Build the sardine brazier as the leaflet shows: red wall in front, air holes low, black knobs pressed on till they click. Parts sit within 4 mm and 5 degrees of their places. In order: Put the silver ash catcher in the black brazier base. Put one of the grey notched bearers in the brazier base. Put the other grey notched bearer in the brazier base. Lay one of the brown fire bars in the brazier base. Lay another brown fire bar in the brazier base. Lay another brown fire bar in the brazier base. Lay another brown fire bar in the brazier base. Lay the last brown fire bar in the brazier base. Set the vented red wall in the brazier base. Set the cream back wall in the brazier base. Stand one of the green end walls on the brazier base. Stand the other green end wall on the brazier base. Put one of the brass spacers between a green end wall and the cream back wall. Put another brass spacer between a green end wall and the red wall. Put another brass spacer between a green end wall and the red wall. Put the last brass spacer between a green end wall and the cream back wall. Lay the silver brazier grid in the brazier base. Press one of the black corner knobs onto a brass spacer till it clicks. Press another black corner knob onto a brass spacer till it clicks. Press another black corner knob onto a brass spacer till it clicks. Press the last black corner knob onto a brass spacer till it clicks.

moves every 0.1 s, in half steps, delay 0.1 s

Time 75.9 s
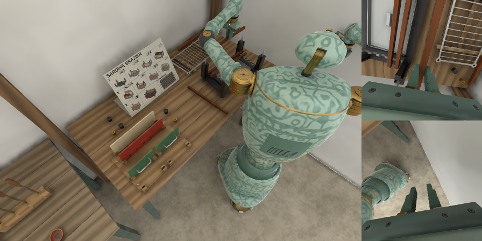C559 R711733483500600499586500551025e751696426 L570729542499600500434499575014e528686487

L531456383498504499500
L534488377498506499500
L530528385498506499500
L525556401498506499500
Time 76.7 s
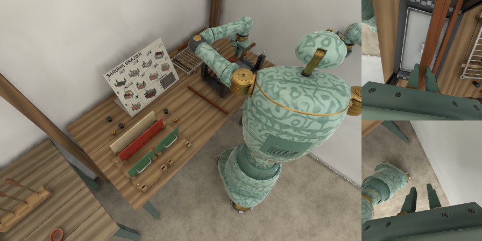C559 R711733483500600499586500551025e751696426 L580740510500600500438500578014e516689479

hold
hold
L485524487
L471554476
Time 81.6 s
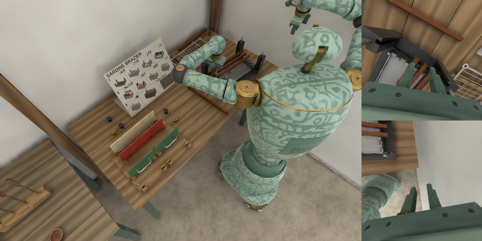C559 R651699516515597521557474578025e712661483 L540747483500600500412499548034e494693432

B508486581
B508485583
B508485586
B508485588
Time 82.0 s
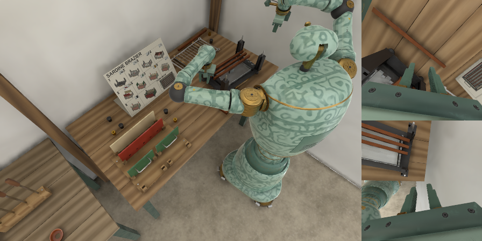C559 R625699522510597524537474589025e693661503 L525747464500600500403500526034e493693405

B509485589
B509484589
B509484589
B509484590
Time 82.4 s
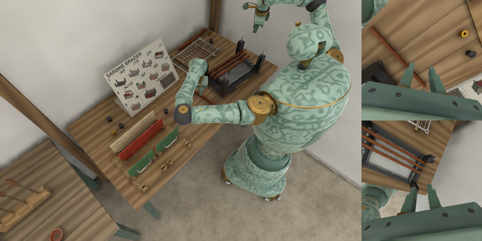C559 R593699520503597526510474596025e660661523 L514747437499600500400499497034e501693367

B509484590
B509484589
B509485587
B508485585
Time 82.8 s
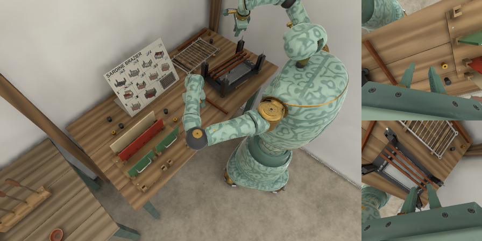C559 R569699513497597526488474596025e637661530 L510747414500600500403499475034e511693346

B508486583
B507486580
B507486577
B507487573
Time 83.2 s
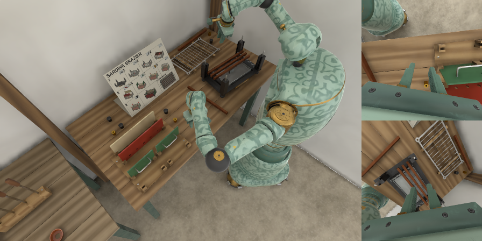C559 R544699498490597524464474589025e601661532 L513747386500600500413500450034e535693319

B507488569
B506489566
L501500498 B506489561
B505490556
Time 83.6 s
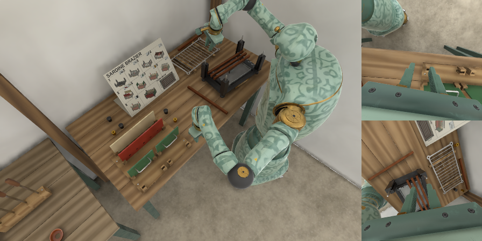C559 R530699484486597522449474582025e583661529 L519747370500600500423500436034e549693308

B505491551
B504492545
B504493540
B503494533
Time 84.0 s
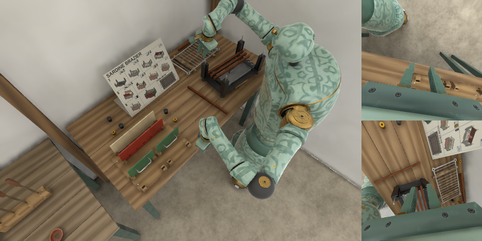C559 R519699471483597520437474573025e563661522 L526747355500600500434500425034e569693298

B502495528
B502496521
B501497515
B501498509
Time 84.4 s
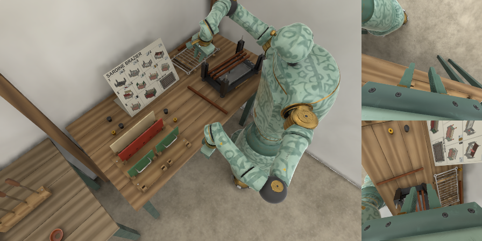C559 R516699464482597518432474569025e555661518 L530747350500600500439499421034e576693296

hold
hold
hold
R498512527
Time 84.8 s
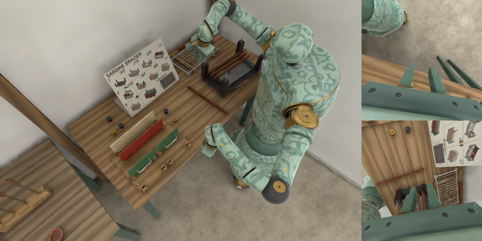C559 R515699464482597518432474568025e555661518 L530747349500600500439499420034e577693296

R497528557
R494544586
R492552605
R490556613e542572578
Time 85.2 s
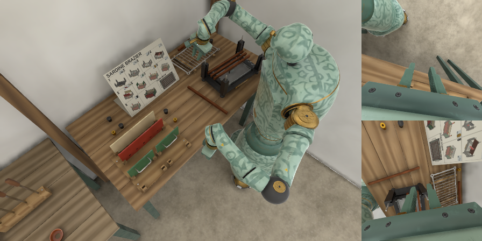C559 R514705476481597518432474568025e557667526 L530747349500600500439499420034e577693296

R490558616e544576573
R491558615500498500500
R491556617
R491558617
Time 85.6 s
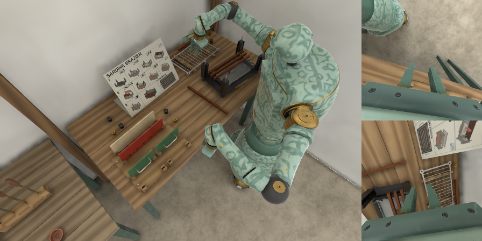C559 R511718500482597517431475568025e566682542 L530747349500600500439499420034e577693295

R490558616
R488558615
R490556613
R490558616
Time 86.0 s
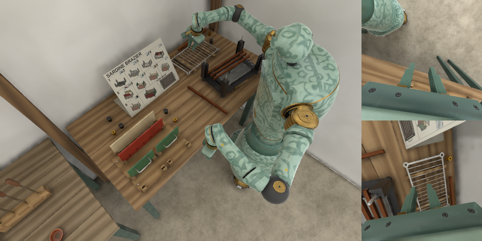C559 R509730525482597518431475568025e578692551 L530747349500600500439499420034e577693295

R490558616
R488558615
R488558615
R488556615500500503500
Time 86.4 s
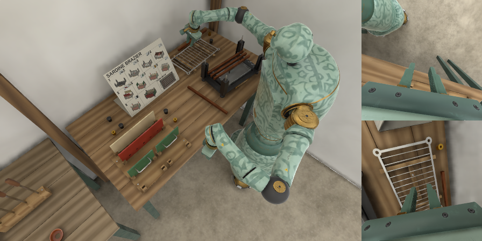C559 R507742549483597518431475568025e586698555 L530747349500600500439499420034e577693295

R488556615
R487556614
R487554606500498503500
R489546589
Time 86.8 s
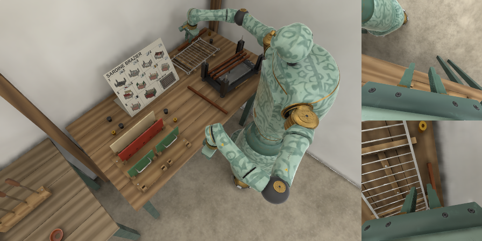C559 R504756576482597517430475567025e586702554 L530747349500600500439499420034e577693295

R492534569
R494518536
R495506509
hold
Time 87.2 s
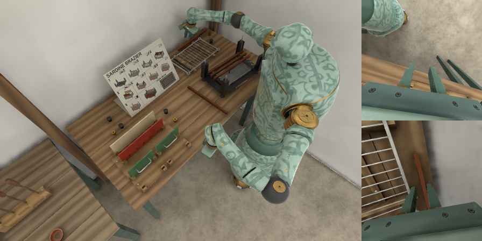C559 R504761585482597517430475567025e582704552 L530747349500600500439499420034e577693296

hold
hold
R500498500
R510502510
R524508530
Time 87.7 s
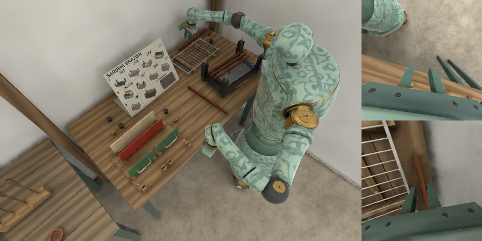C559 R503761585481597517430474567025e582704552 L530747349500600500439499420034e577693296

R543518551
R556530567503500500500
R549542566
R530554551
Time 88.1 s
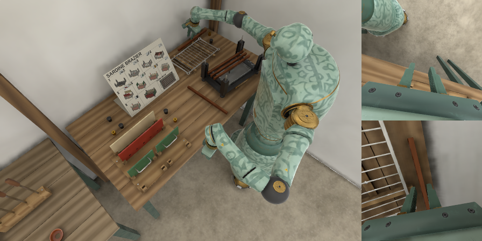C559 R511764594481597518430474567025e587705554 L530747349500600500439499420034e577693296

R510556532
R499548517
R496530507
R499512502
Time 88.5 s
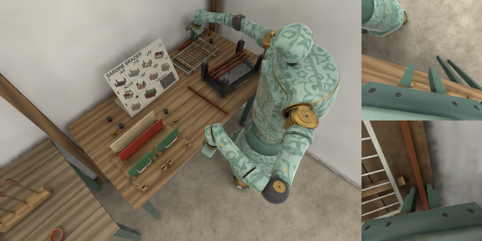C559 R515775602482597518430474567025e584709552 L530747349500600500439499420034e577693295

R500502500
hold
hold
R500500500500500500475
hold
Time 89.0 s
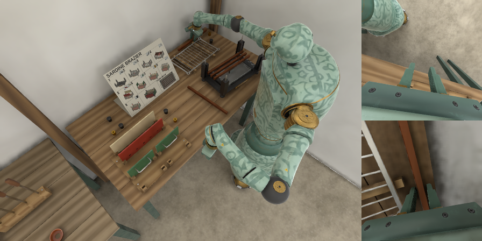C559 R514777603482597519430474567025e583710551 L530747349500600500439499420034e577693296

hold
hold
R502486501 L507502511500494500500
R502458501 L520510529500484500500
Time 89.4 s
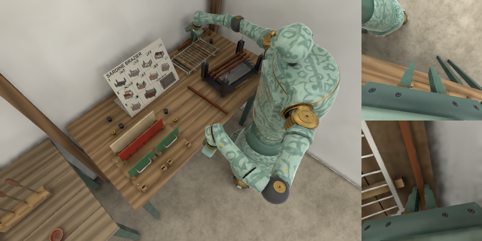C559 R514777603482597518430474567014e583710552 L531747349500600500440499420034e577693296

R500418497498498499500e515460513 L535516552500474500500
R500382484497490497500 L550524572500464500500
R496374463495484496500 L557528585500456500500
R492386434495482496500 L560530591500452500500
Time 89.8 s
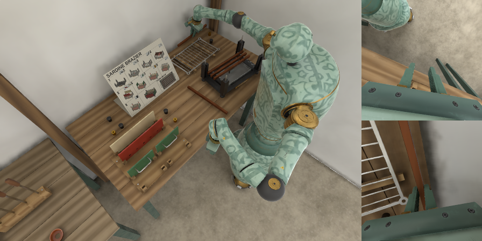C559 R514763602483597517428476565014e585704554 L536751359500600499454499411034e573693298

R488412405494482495500 L560530591502452501500
R486438382494480495500 L558530587502454501500
R485460371494480495500 L551526576503458500500
R484470365495480493500 L540520562503466500500
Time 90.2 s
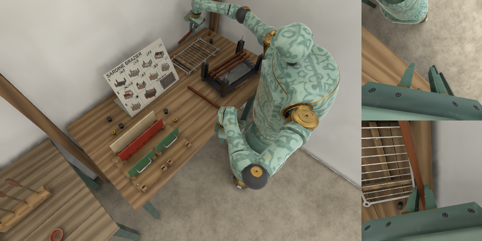C559 R512745584484598512420480556014e590698556 L548757379500600499486499401034e560693309

R485472364494480492500 L527512540503478500500
R487470362494480492500
R490470362495480493500e469492487 L505500504
R494470363495480493500e467486486 L501498498500500500500
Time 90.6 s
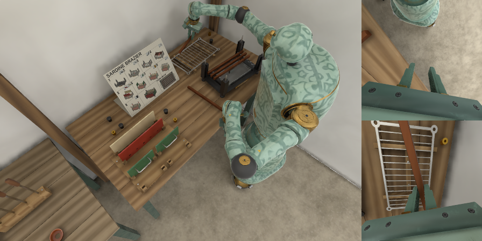C559 R509740557488599507412487545014e587698555 L554760388500600500503500400034e554694317

R500472362495480493500
R505472362495480493500
R511470361496480492500 L500500500
R517470363496480492500
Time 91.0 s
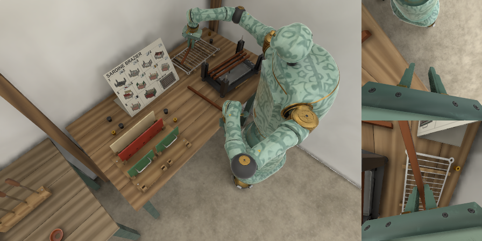C559 R509735530492600503406492533014e580696552 L554760388500600500503500400034e554694317

R523470366496480492500
R528472365496480492500
R533472366498482493500
R537470367498486496500
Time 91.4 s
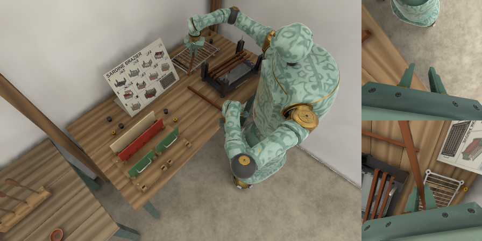C559 R513730502498600501402498521014e570692545 L553760388500600500503500400034e554694317

R540470370498492496500
R543472372 L503498500
R543474372
R543478372
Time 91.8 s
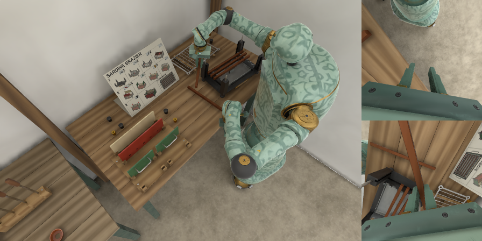C559 R521725476500600500401500515014e559685535 L554760388500600500503500400034e554694317

R540502380e449490424
R534540396
R524566427
R515572463
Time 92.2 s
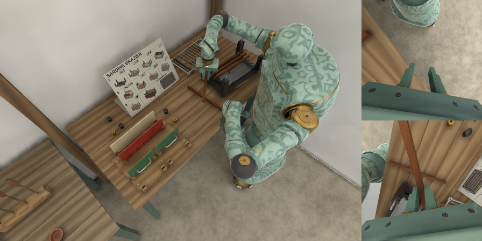C559 R528727452500600500401500515014e549683520 L554760388500600500503500400034e554694317

R509554486
R505524497
hold
R501496498
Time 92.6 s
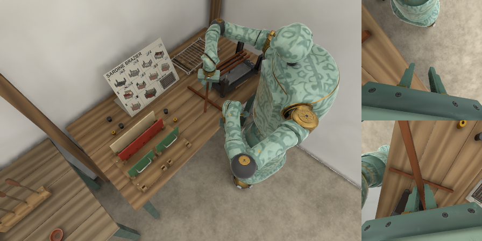C559 R530739447500600500401500514014e547691517 L554760388500600500503500400034e554694317

hold
B500500498
B499502490
B499504478
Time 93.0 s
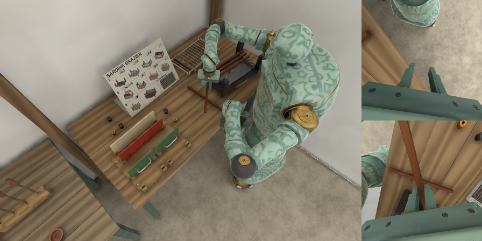C559 R530739447500600500401501514014e547691517 L554760388500600500503500400034e553694317

B498506466
B498507455
B497509445
B497510436
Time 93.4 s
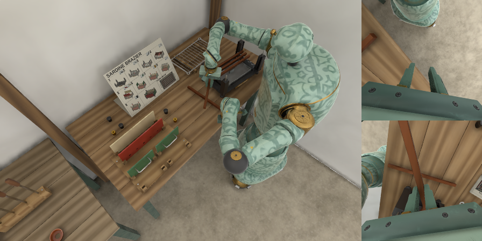C559 R534739456501600500403501525014e561691525 L551760395500600500492500400034e541694326

B497511429
B497512424
B496513421
B496514419
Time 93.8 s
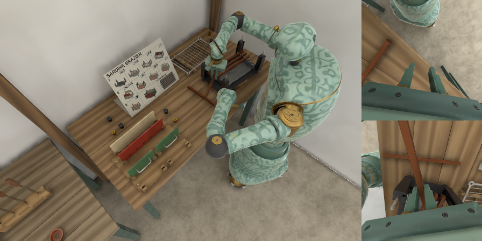C559 R543739470500600500409501542014e579691533 L549760407500600500474500403034e528694339

B496514419
B497513420
B497512423
B497511429
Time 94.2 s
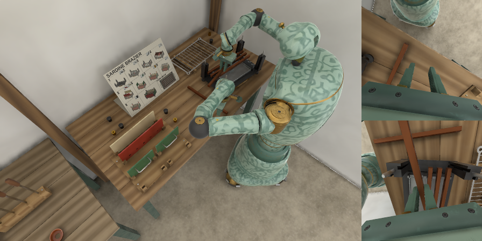C559 R558739486500600500421500562014e607691538 L549760423500600500453500412034e513694362

B497510437
B497509446
B498508456
B498506467
